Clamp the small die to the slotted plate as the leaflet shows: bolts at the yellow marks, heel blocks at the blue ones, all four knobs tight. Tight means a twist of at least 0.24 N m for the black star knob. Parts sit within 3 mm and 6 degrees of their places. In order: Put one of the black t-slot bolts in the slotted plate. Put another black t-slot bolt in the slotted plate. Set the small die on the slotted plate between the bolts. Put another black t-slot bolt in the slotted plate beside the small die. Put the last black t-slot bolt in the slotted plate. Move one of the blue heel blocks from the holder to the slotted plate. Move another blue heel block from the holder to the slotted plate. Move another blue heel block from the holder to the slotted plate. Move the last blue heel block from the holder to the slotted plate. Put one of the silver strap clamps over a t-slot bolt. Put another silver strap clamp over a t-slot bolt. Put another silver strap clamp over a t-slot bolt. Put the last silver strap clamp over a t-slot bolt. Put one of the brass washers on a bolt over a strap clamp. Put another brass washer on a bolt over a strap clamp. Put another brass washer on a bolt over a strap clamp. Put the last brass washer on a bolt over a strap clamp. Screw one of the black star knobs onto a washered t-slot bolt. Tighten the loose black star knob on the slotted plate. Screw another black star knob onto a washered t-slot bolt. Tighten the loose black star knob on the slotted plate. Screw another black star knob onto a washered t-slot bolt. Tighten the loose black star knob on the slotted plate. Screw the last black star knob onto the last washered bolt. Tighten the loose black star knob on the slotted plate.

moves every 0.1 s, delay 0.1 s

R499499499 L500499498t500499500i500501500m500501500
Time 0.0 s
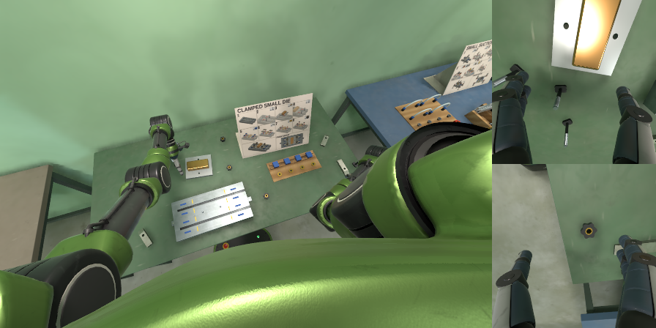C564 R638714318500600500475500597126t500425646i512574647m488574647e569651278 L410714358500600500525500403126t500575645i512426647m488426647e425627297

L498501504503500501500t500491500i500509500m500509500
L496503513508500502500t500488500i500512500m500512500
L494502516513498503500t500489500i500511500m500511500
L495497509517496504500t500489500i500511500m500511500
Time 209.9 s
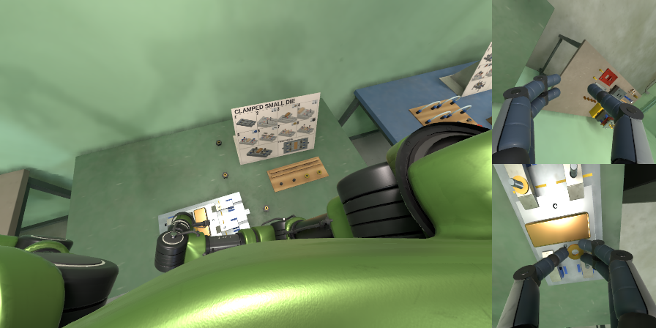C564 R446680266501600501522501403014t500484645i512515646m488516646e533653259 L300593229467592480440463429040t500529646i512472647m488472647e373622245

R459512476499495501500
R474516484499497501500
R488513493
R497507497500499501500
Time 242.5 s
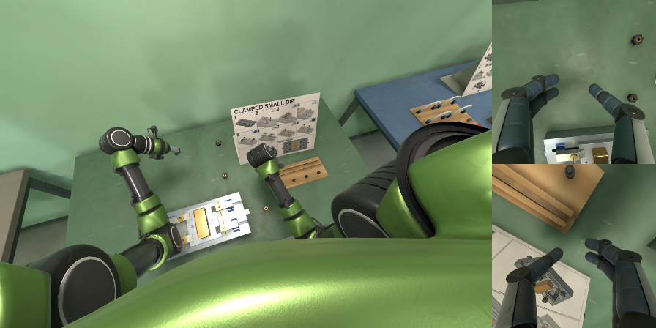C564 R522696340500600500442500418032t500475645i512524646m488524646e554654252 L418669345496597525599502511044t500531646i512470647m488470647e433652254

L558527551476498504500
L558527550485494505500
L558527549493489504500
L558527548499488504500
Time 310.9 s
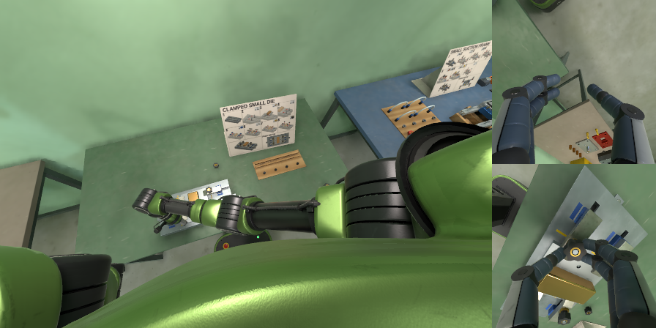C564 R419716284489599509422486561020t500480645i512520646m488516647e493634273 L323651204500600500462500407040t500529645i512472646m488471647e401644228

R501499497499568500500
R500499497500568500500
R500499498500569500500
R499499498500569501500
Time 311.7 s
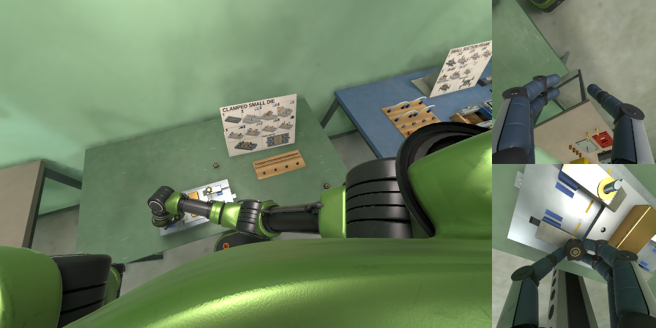C564 R418716283512599508576486563020t500480645i512520646m488516647e509645270 L323651204500600500462500407040t500529645i512472646m488471647e400644228

R499499500501558501500
R499499500501546501500
R500499501501528501500
hold
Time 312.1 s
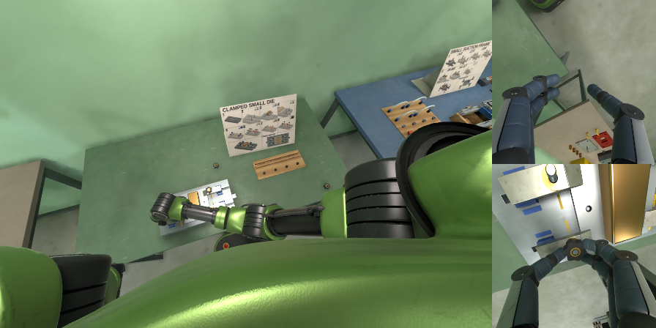C564 R418716283514599500599486507020t500480645i512520646m488516647e512646268 L323651204500600500462500407040t500529645i512472646m488471647e400644228

hold
hold
hold
R501499499501499500500t500504499i500496499m500497499
R501499499500498500500t500501500i500499500m500499500
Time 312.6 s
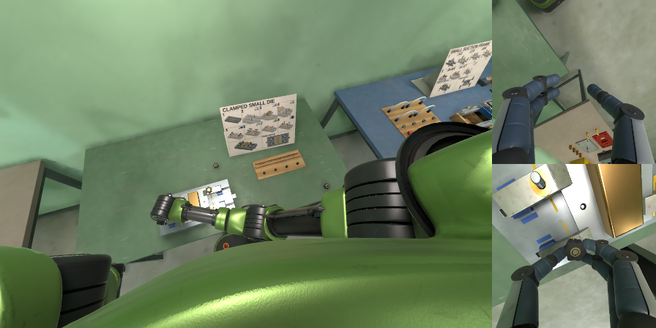C564 R417716284513599499599487495020t500480645i512520646m488516647e512646268 L323651204500600500462500407040t500529645i512472646m488471647e400644228

R501499499500497500500t500498500i500501500m500502500
R502499500500495500500t500497500i500503500m500503500
R502499499500485500500t500496500i500504500m500504500
R503499499500471500500t500494500i500507500m500510500
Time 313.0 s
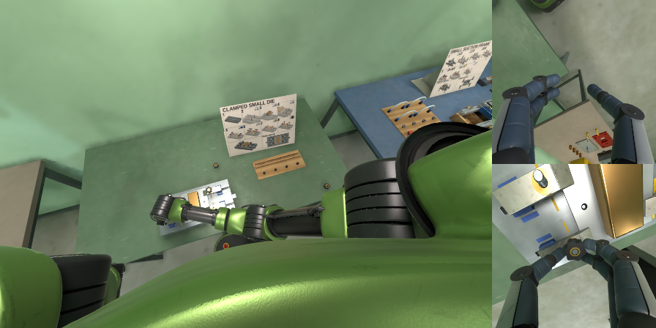C564 R417716284513599499599487499024t500478645i512522647m488517647e512646268 L323651204500600500462500407040t500529645i512472646m488471647e400644228

R503499498500453500500i500505500
R503499498500440500500i500503500
R503499498500432500500
R503499499499429501500
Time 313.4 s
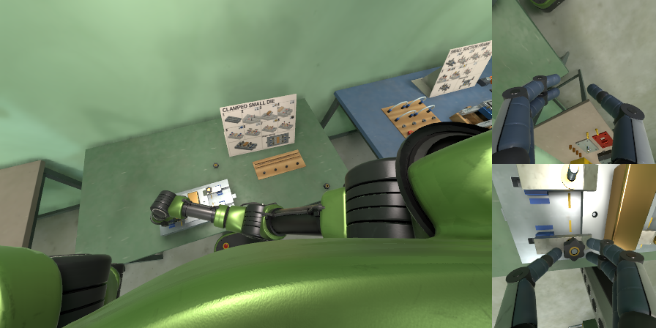C564 R418716283513599506588486545037t500473646i512527647m488526647e510645269 L323651204500600500462500407040t500529645i512472646m488471647e400644228

R503499499499429501500
R503499500499429500500
R503499500499429500500
R503499501499429499500
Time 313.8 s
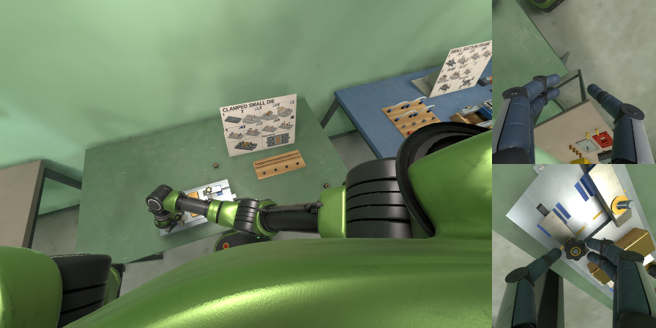C564 R419716283503599514523486596038t500472646i512527647m488527647e504642272 L323652204500600500462500407040t500529645i512472646m488471647e400644228

R503499501500429499500
R503499502500429499500
R502499502500429500500
R502499502500429500500
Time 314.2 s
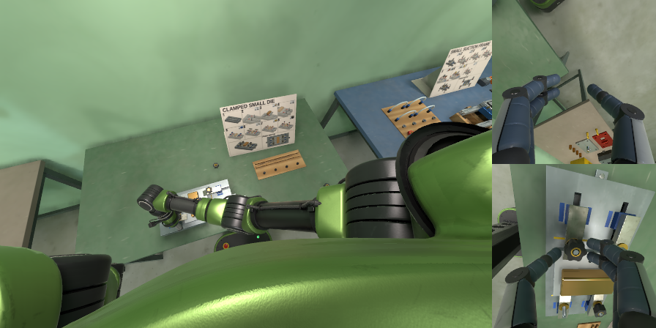C564 R419716284491599511441486579038t500472646i512527647m488527647e495636273 L323652204500600500462500407040t500529645i512472646m488471647e401644228

R501499501500428500500
R501499501501428499500
R500499501501428499500
R500499501501429500500
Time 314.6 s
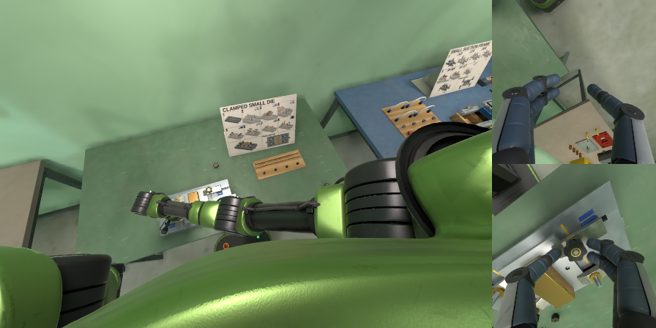C564 R419716285486599500401486505038t500472646i512527647m488527647e491633271 L323651204500600500462500407040t500529645i512472646m488471647e401644228

R499499500501429500500
R499499500501429500500
R499499499501429500500
R499499499500429500500
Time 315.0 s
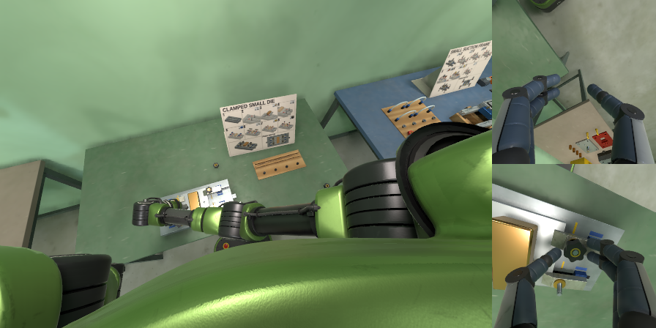C564 R418716285491599489432486428038t500472646i512527647m488527647e495636268 L323652204500600500462500407040t500529645i512472646m488471647e401644228

R499499498500429501500
R500500498500430501500
R500500498501439501500
R500499499501452501500t500504500i500496500m500495500
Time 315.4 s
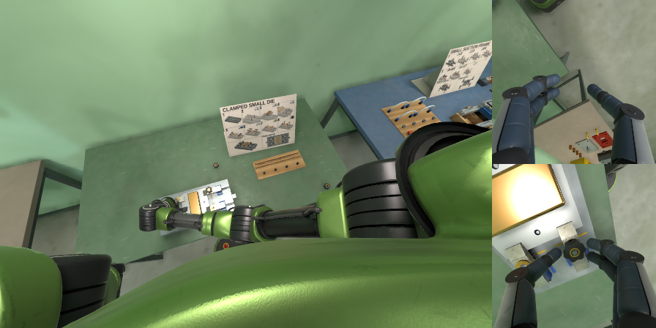C564 R418716285503599485512485402038t500472646i512527647m488527647e503642266 L323651204500600500462500407040t500529645i512472646m488471647e400644228

R500499499500472501500t500505500i500495500
R501499499500488501500t500505500i500495500m500494500
R501499499500498501500t500505500i500495500m500494500
R502500499500501501500t500505500i500495500m500494500
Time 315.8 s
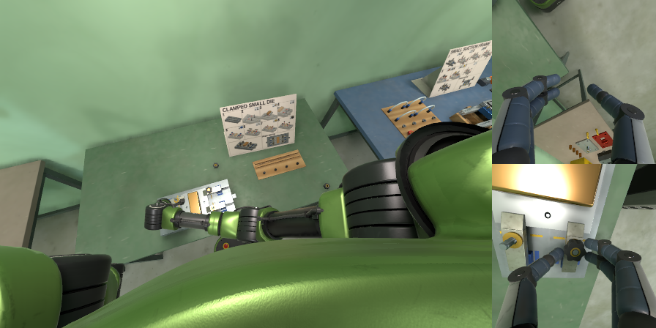C564 R417716285508599488552486416029t500476646i512523647m488523647e507644266 L323651204500600500462500407040t500529645i512472646m488471647e400644228

R502500499500502500500t500505500i500495500m500494500
R502500499500502500500t500501500i500500499m500494500
R502499499500502500500i500501500m500497500
R502500499500504500500t500504499i500497499m500497499
